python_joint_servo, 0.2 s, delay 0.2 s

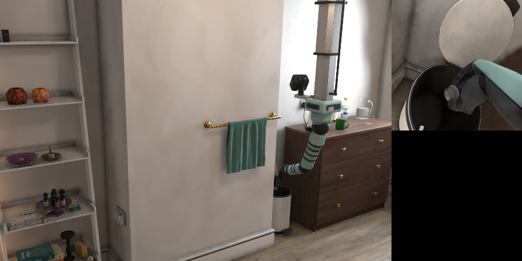R joints 18 19 56 0 -34 0, 568 -166 400, 7 -2 -100, 95 -30 7, 36, tips 14 20 125, 23 72 126, 5 71 125, -12 43 56, -28 40 51. Torso joints 15. Base. Camera -1823 2108 1703, 83 -51 -25, -52 -85 1
arm.servo_j([0.311, 0.335, 0.979, -0.005, -0.597, 0.000])
arm.gripper.move(0.036)
arm.move_thumb(0.014, 0.020, 0.125)
arm.move_index(0.023, 0.072, 0.126)
arm.move_middle(0.005, 0.071, 0.125)
arm.move_ring(-0.012, 0.043, 0.056)
arm.move_little(-0.028, 0.040, 0.051)
torso.move(0.015)
base.move(0.000, 0.000, 0.000)

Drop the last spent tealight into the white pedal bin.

arm.servo_j([0.311, 0.336, 0.978, -0.004, -0.596, 0.000])
arm.gripper.move(0.047)
arm.move_thumb(0.015, 0.015, 0.125)
arm.move_index(0.024, 0.078, 0.126)
arm.move_middle(0.005, 0.076, 0.125)
arm.move_ring(-0.012, 0.040, 0.065)
arm.move_little(-0.028, 0.037, 0.058)
